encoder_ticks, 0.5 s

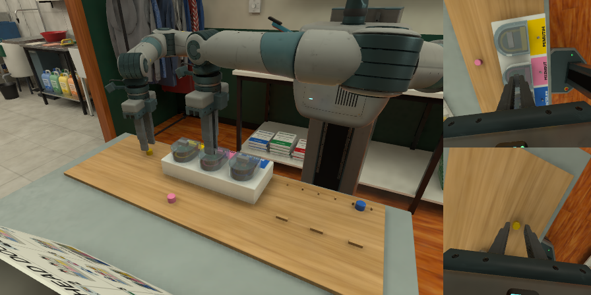R joints 104 75 -105 111 -87 87 104, 504 -477 902, 0 0 -100, -93 -37 0, 36. L joints 101 -10 -90 83 -79 89 9, 499 -205 971, 0 0 -100, -99 -12 0, 12. Torso joints 635. Camera 971 186 1327, -69 -52 -50, -59 81 -3
3232,2902,853,3316,1054,3041,3234,36,3197,1939,1021,2993,1147,3062,2156,12,635

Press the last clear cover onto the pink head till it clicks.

3234,2901,854,3316,1055,3043,3233,36,3198,1939,1021,2995,1148,3062,2157,0,634
